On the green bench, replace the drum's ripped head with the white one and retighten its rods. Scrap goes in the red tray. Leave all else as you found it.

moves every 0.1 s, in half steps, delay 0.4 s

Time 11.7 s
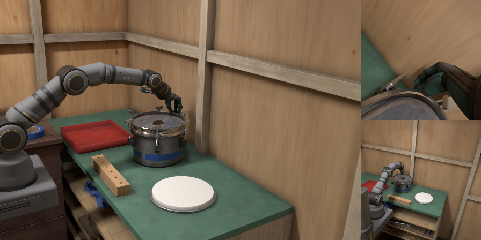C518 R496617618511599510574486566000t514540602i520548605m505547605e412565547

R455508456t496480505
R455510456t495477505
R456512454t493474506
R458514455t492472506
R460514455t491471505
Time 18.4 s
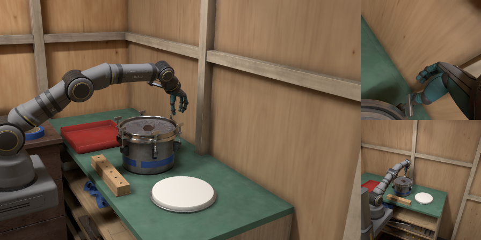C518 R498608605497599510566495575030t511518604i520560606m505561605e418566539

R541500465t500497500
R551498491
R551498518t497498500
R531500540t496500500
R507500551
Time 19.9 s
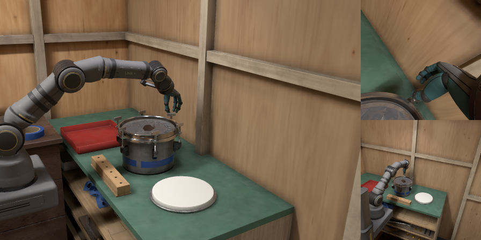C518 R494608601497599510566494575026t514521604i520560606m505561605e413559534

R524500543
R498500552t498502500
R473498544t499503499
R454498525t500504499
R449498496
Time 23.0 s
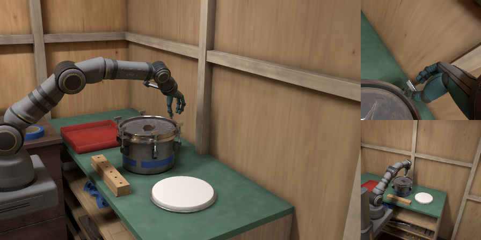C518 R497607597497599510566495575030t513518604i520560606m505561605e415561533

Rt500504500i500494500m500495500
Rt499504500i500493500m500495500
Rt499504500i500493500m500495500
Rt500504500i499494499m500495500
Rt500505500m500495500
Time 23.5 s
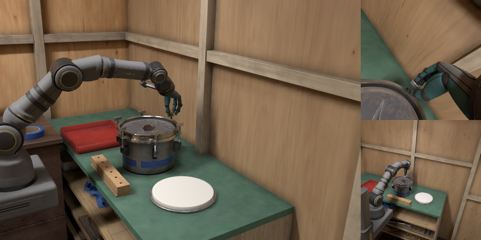C518 R494608597497599510566495575014t513525604i520550606m505553605e413558532

Rt500501500m500495500
Rt500503499i499497499m500499499
Rt501508497i499495498m500498498
Rt502512496i498493498m500497497
R500498500500494500500m500496497
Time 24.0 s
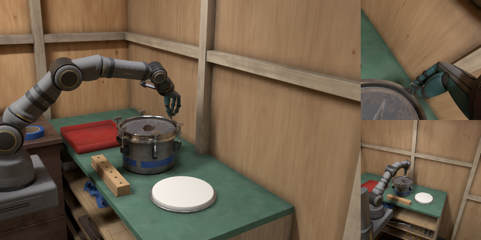C518 R494608597497599510566495575003t512529605i520544606m505546606e413558532

R500498500500468500500m500495498
R502492501500444500500i498493497
R503476497500446500500
R503454497m499496498
R501432496
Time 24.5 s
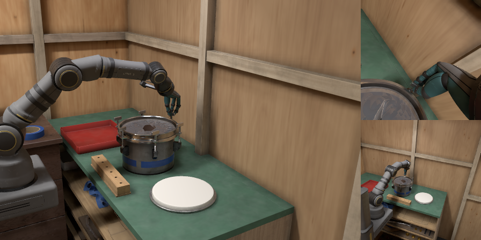C518 R494608597497599510565495576002t512530604i520543606m506546605e414559532

R495416496502494501500
R473408479500494500500
R448402460500490500500
R416394435500486500500
R396392418499482502500
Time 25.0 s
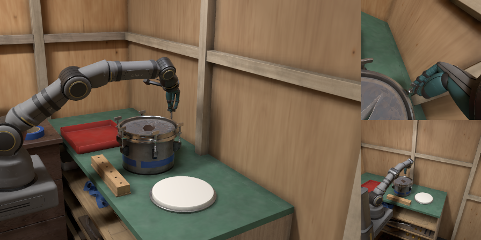C518 R494600597495600508543495590002t512530604i520543606m505546605e419566533

R380398404499480502500
R371412398499478502500
R365436389499478502500
R361464384499476502500
R365506383499474502500
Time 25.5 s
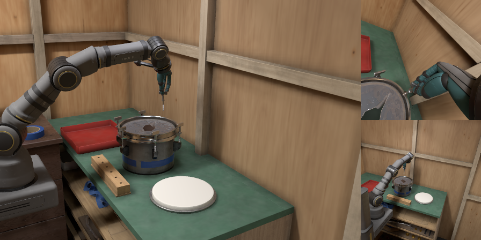C518 R482580587494599508536494593002t512530604i520543606m505546605e407551523

R372548387499472502500
R392594400499474502500
R414630415499476502500
R437656434499478502500
R458672449499480502500
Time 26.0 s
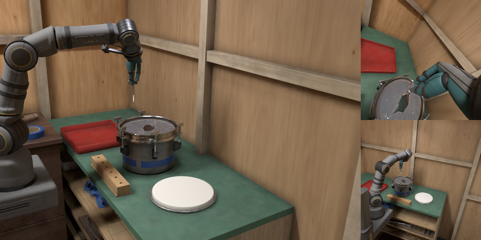C518 R455572565493600507521494598002t512530604i520543606m505546605e378539517

R474672464499484502500
R485662476497486501500
R492634485
R496600492497494501500
R499560496
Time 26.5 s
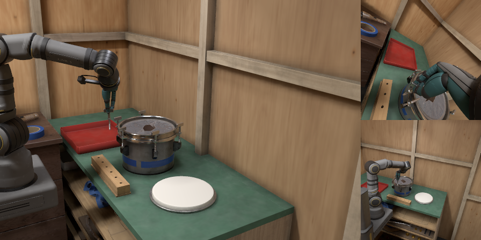C518 R440599550492599507505494600002t512530604i520543606m505546605e370538518

hold
hold
hold
hold
hold
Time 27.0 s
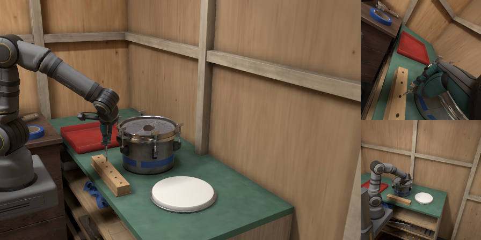C518 R438621547491599505500495600002t512530604i520543606m505546605e378539516

hold
hold
R502498501
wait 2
R501514503
R501528504
R502542501505500504500
R506544496508500507500
R507544492514500509500t501511496i499494498
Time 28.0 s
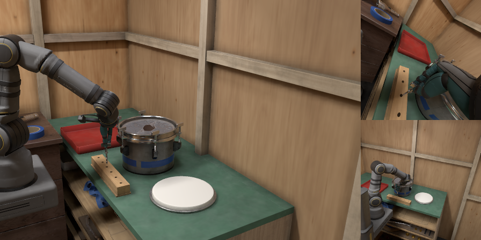C518 R438622547491599505500495600002t512530604i520543606m505546605e378539516

R507538490514500509500t500508498i499496499m500497499
R504526493t500503499i500498499m500499499
R504514495t500499500i499500500m500501500
Rt500499500i500504501
Rt501499500i500504500m500502500
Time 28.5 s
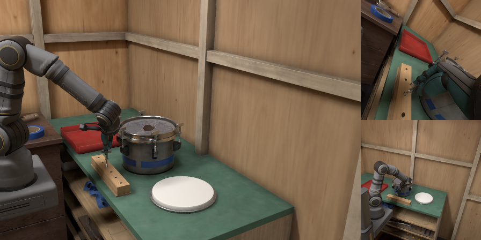C518 R439630547487599510500490599002t512530604i520543606m505546605e386540513

Rt501498500i500506501m500503500
Rt501496500i500506501m500504500
Rt500497500i500506501
Rt500499500i501509500m500502500
Rt500502500i501509500
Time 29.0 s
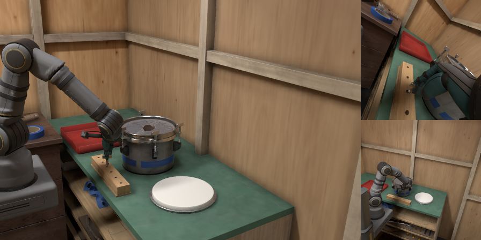C518 R439632546486598513500487599006t512528605i519544606m505548605e389541513

Rt500502500m500501500
Ri500501499
hold
hold
R500478500
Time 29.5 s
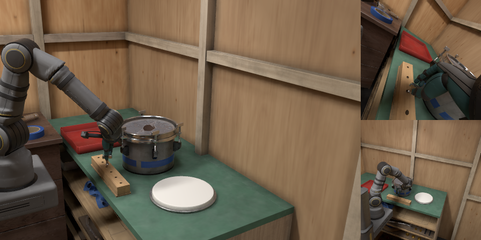C518 R439632546486598513500487599014t513526605i520553607m505552605e389541513

R502454501497502501500t500498500i500502500m500502500
R505418504488508511500t500497500m500503500
R510392507474518523500
R514364509455530534500
R517348512443540538500
R521346513435552534500
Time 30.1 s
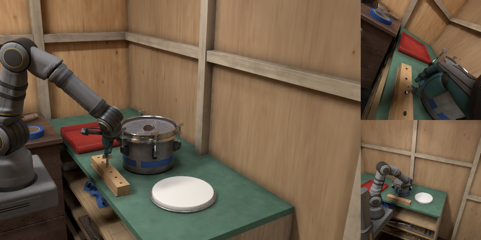C518 R439627546485598512501488599016t513525605i520554606m505554605e385540514

R523360514433562527500
R523382514434570516500
R523406514437576505500
R524430512444580492500
R524452512450584480500
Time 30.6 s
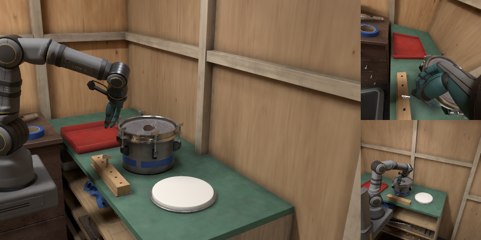C518 R442598548463591484526527593018t512524605i520555606m505555605e379539517

R524474512460584468500
R522494511469584459500
R518512508480582451500
R517528507491580444500
R513542504505576439500
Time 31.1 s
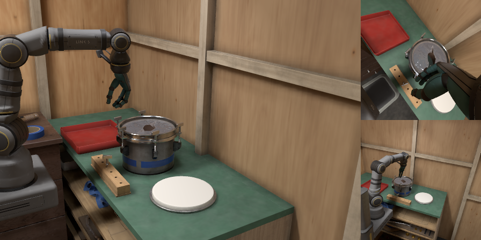C518 R446584550454585473569553549018t512524605i520555606m505555605e379539519

R511554504515572435500e405504509
R508562502525564437500
R506566500529554442500
R504564499527538454500
R503558499521526469500
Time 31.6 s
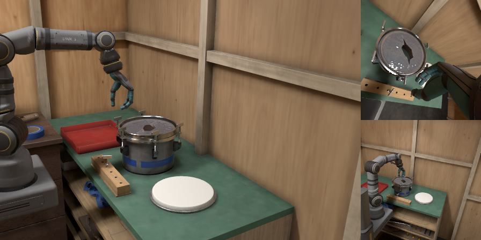C518 R450590552477597488597523499019t512524605i520555606m505555605e365538520

R502540501
hold
hold
hold
hold
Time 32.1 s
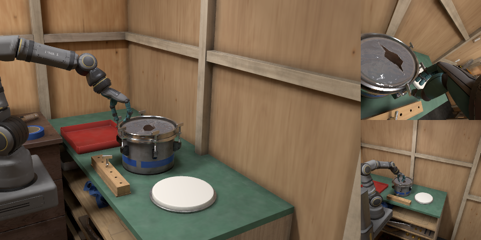C518 R452602552506600507596496474019t512524605i520555606m505555605e353540523

R501512496
R501524492
R501534492
R502536494501496498500
R503528497501476498500
R504516499501454498500
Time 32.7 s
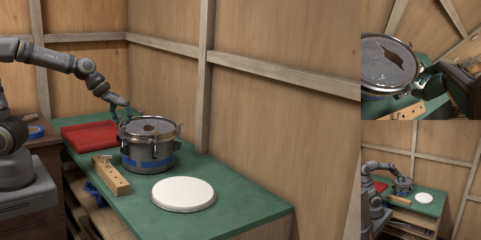C518 R452604552507600507596495473019t512524605i520555606m505555605e353540523

R505506497500436500500
R505500497500426500500
R508498496500420500500
R508500496500416500500
R509500497500414500500
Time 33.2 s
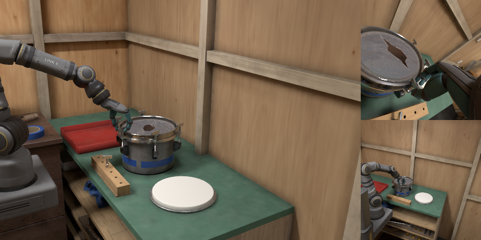C518 R452609552506599508599495487019t512524605i520555606m505555605e353540520

R509500497500414500500t497502499i501499499
R509500499501416498500t495503499
R509500499501422498500t493503499
R506498500501442498500t493503499
R506498500t495502499
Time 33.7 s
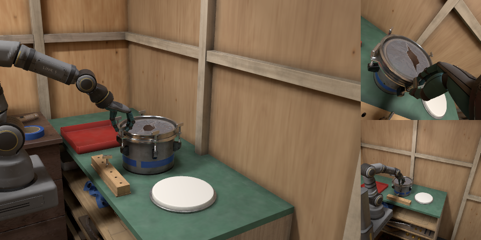C518 R452609551501599510591495541021t517522605i519556606m505555605e360539508

hold
Rt498501500
Rt499501500
Rt500501500
R510498503t500495500i500506500m500506500
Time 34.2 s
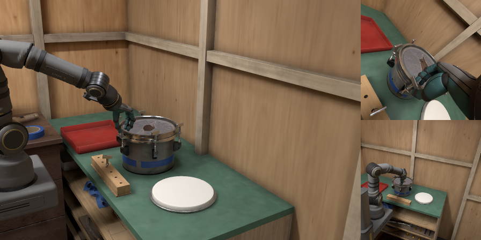C518 R453609551497599510567495574018t511524604i520555605m505555605e368538508

R525496508t501493500
R538494519t501493500m500504500
R545496531t502496500
R535498543
R513500552
R487500548t501502500
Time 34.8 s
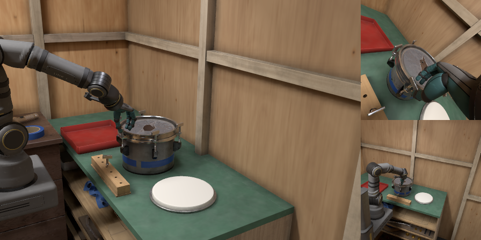C518 R455608552497599510566495575029t511518604i520560605m505560605e370538511

R463498536t501503500
R452498512t502504500
R451500484t503503500
R468500462t503501500
R492500447
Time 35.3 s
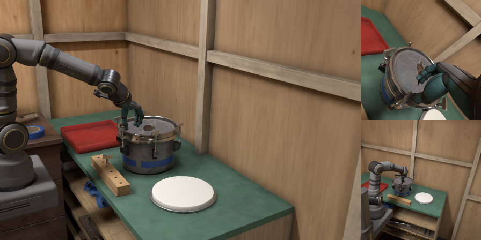C518 R459608560497600509566495575033t511515604i520561605m505560605e373538514

R520500452t501498501
R542500467t500497501
R553500492t499497501
R550498520t497498500
R533498540
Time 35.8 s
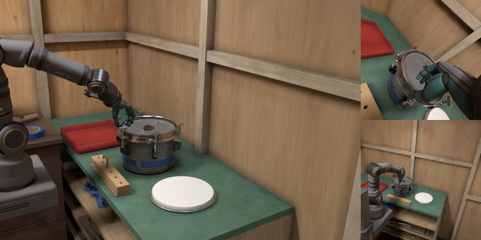C518 R452608556497599510566494575027t515521604i520561605m505560605e367538508

R506498552t497502499
R481500546t498504499
R459500531
R450500505t501504500
R453500476t503502500
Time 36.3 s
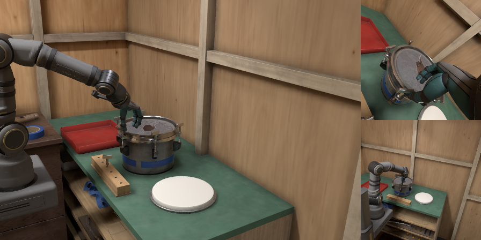C518 R460608557497599510566495575033t513515605i520561605m505560605e374538515

R472500457
R498500447t503498500
R525500455t501497501
R547500473t500496501
R553498498t498496501
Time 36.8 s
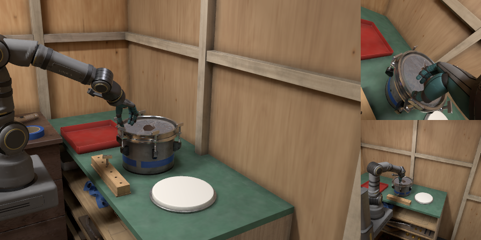C518 R452608559497599510566494575026t512522604i520561605m505560605e368538508

R548498526
R528498545t497500499
R500500552t498502499
R473500544t499504499
R455500523
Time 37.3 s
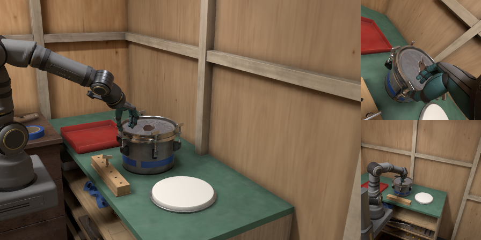C518 R458608553497599510566495575032t515516605i520561605m505560605e372538513

R451500497t502503500
R457500471t503502500
R479500453t503500501
R506500447t502498501
R532500458t501496501
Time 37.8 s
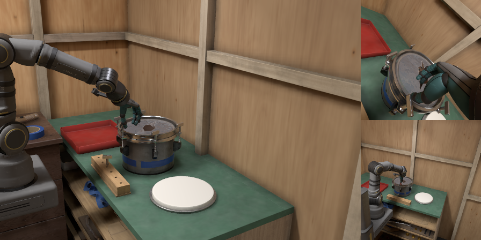C518 R456607561497599510566495575029t510519604i520561605m505560605e371538511

R550500481t499496500
R553500506
R542500532t497499500
R519498546t497501500
R492498552t498503500
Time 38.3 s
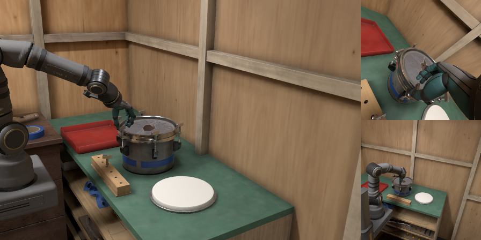C518 R454607553497599510566495575029t516519605i520561605m505560605e369538509

R469498538
R452500518t501504499
R451500490
R461500464t503501500
R486500453
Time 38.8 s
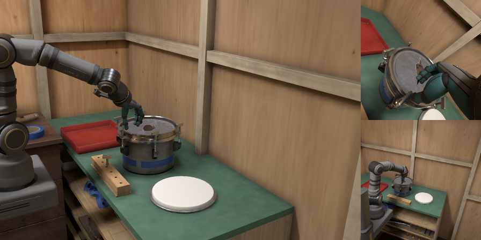C518 R459607560497599510566495575032t510516605i520561605m505560605e373538514

R515500452t502497501
R528500465
R526500479t499497500
hold
hold
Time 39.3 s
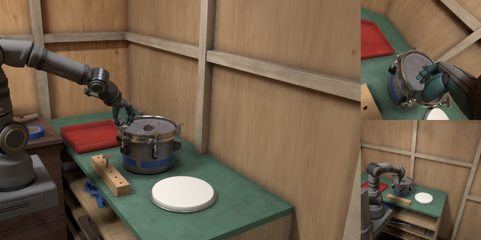C518 R452607556497599510566494575027t514521604i520561605m505560605e367538507

Rt499500500
hold
Rt500502500i500498500m500497500
R491502501t500505500i500496500m500495500
R481502500m500495500
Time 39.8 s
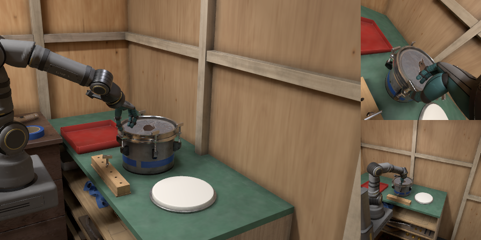C518 R455607553497599510566495575030t513518604i520561605m505560605e369538509

R481502500t500504500i500496500m500495500
R487502500t500504500i500496500m500495500
Rt500504500i500496500m500495500
Ri500496500m500495500
Rt500504500i500496500m500495500
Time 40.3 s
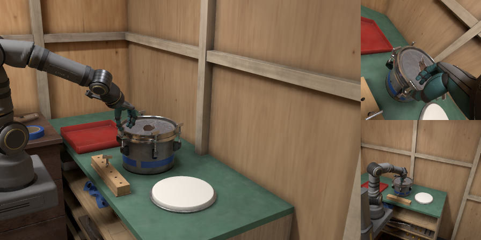C518 R453607553497599510566495575022t513522604i520557605m505556605e368538507

Rt500504500i500496500m500495500
Rt499504500i500495500m500495500
Rt499504500i500495500m500495500
Rt500504500i499495500
Rt500501500i499499500m500499499
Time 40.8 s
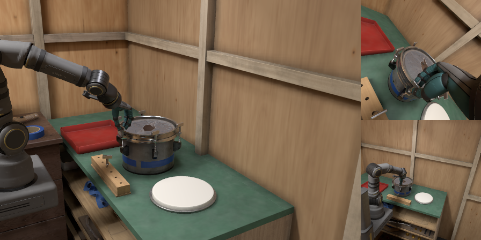C518 R452608553497599510566495575009t513527604i520551605m505548605e367539506

Rt501506498i499498499m499497498
Rt501510496i499497498m499495497
Rt501511496i499495498m499494497
R502500501500494500500
R500500500499470502500m500494497
R502494501499444502500
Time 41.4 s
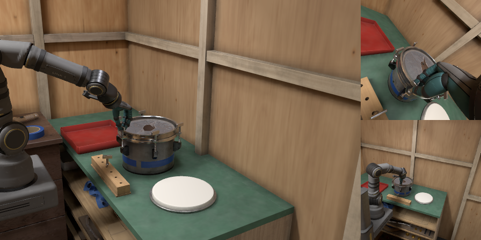C518 R452608553497599510566495575003t513530605i520547605m505544606e367539506

R502476501500446500500
R504452499
R503430499
R502422492500494500500
R505440466500490500500
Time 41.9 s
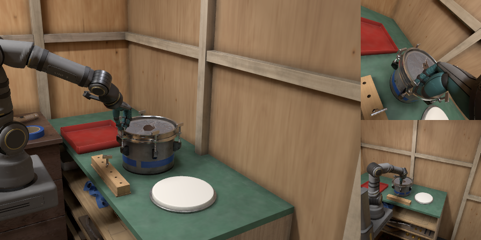C518 R452608553495599508552496585002t513531604i520546605m506544605e372538510

R508472431500482500500
R510514396500476500500
R512550378499474502500
R513580376499474502500
R513596382500476500500e601520583
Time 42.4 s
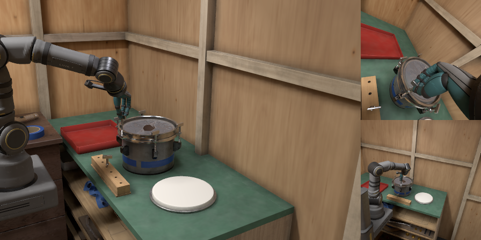C518 R452595550495600508541495591002t513531604i520546605m506544605e371538510

R511602401500478500500
R509600419500480500500
R507586446500486500500
R504568468t499510496
R502542486498496499500
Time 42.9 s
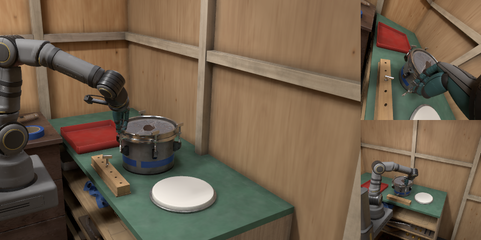C518 R454607528492599508525495597002t513531604i520546605m506544605e386540522

hold
hold
hold
R500500500
hold
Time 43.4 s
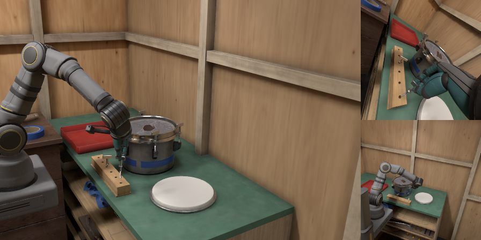C518 R455622518492599507517494598002t512531604i520546605m506544605e397545526

R499504502503500499500
R497514501505500497500
R498528499509500497500
R501540496512500502500
R504546493515500505500
R507546492517500507500
R507538492515500507500t500505499i500498500m500497499
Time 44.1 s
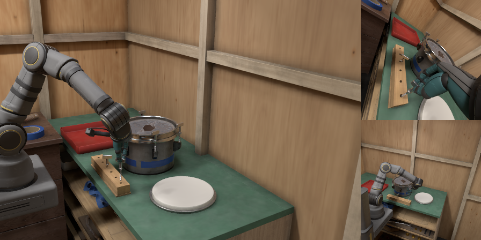C518 R455623519493599508517493598002t512531604i520546605m506544605e398546526

R504524493t501500500i500500501m500499500
Rt500499500i500501500m500501500
Rt500499499i500502499m500502499
Rt499498499i500503499m500503499
Rt500498500i500503500m500503500
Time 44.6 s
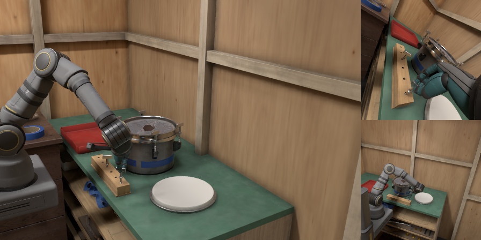C518 R456632517490598518517484597003t512530604i520546606m506544606e408552526

Rt500497500i500503500m500504500
Rt500499500i500503500m500505500
Rt500500501
hold
hold
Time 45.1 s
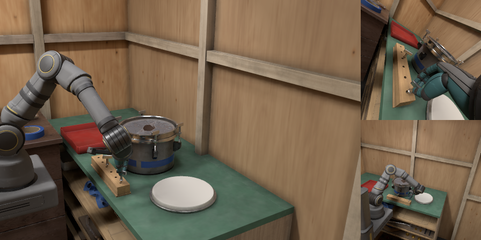C518 R456633517489598519517483597009t512527604i520550605m506548605e408552525

R500478500
R501458503500504500500t500497500i500503500m499503500
R508440509501520503500e461474502
R515436518501540504500
R529430528502562507500m500501500
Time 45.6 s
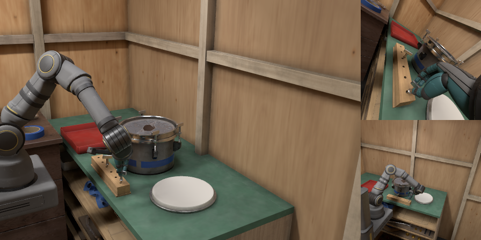C518 R456632517489598519517483597013t512527605i520552605m506552605e408552525

R536424539503576509500
R544420546503586509500
R548422553503588509500
R551428556503590509500
R554434560503590509500
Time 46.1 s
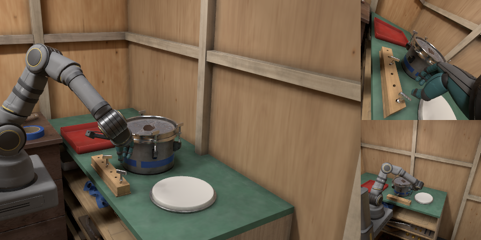C518 R460619521492597521544484589018t512524605i520555605m505555605e396545525

R555442558503590509500
R557446558504590508500
R555456558503590505500
R551464556503588505500
R545478550501582504500
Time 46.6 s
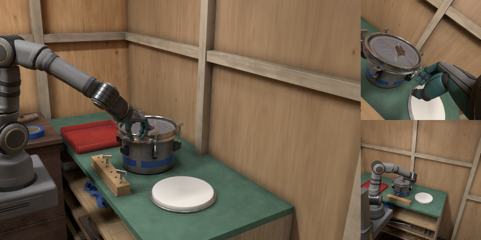C518 R469606532498597525588489547018t512524605i520555605m505555605e375538513

R539492542503574505500
R528510530501558503500
R519522519502540501500
R510524507
hold
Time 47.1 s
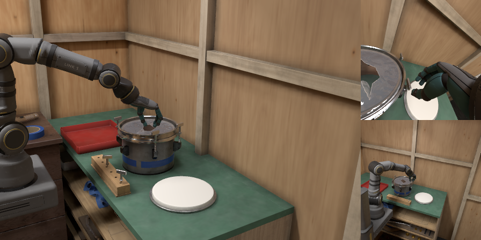C518 R479600542508597525599495491018t512524605i520555605m505555605e374538515

hold
R502502501500502500500
hold
hold
hold
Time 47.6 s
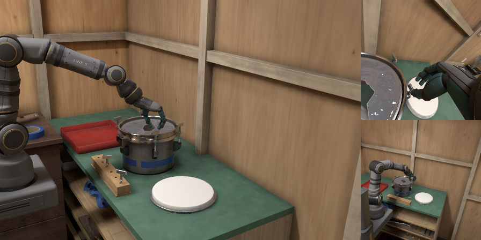C518 R481603545512596524596495473018t512524605i520555605m505555605e377538519

R501500498
hold
hold
R501500498
R501500498
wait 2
R501512498
R499522497
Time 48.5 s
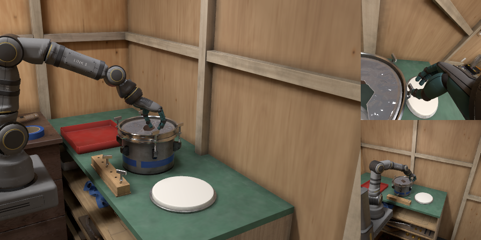C518 R481603544512596524596495473018t512524605i520555605m505555605e377538519

R499534497
R499534497500496500500
R501528498500478500500
R503516497499456502500
R506506496500440500500
R508500496500430500500
